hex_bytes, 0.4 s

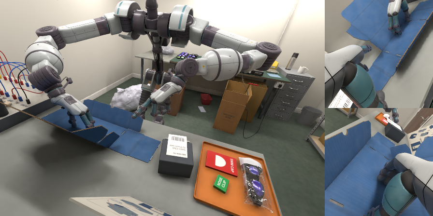R -338 469 548, 2 100 -3, 92 -3 -39, 80, tips 21 8 154, 30 108 155, 6 108 155. L 16 392 570, -1 100 -7, 78 5 63, 70, tips 24 -26 133, 37 -178 119, 8 -55 93. Base. Camera 491, 5 51 86, 100 -9 0

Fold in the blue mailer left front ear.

7F48006DD8008008005F87EC7A47FF7FA7E07F68077D37FC80080080080080080068D8008008007FF7DF7CF800800800800800800
